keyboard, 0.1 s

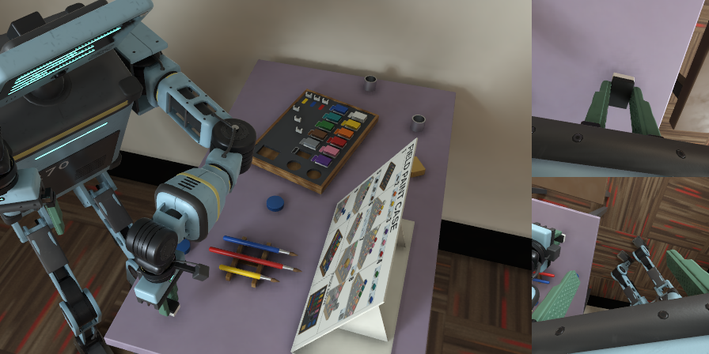R -415 735 596, 0 100 0, -98 0 -19, 110. L -209 1007 624, 1 100 1, -40 1 -92, 25. Base. Camera 1060, -1 71 70, 100 1 0

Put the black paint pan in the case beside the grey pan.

L> d8 r13 w13 x24
